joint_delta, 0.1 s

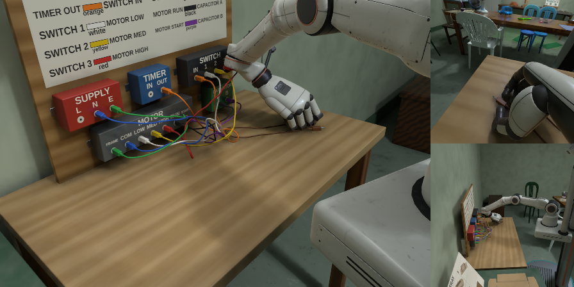R joints 4 78 44 -70 108 144, 696 -231 -2, 14 -46 -88, -95 -30 1, 9, tips 25 45 154, 25 89 156, 9 62 105, -14 57 94, -30 55 85. Torso joints 576. Base. Camera -118 475 497, 79 -38 -48, -45 -89 -4

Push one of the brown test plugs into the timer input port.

R500502500501499501499t500500500i500499500m500500500r500500500l500500500 B500500500
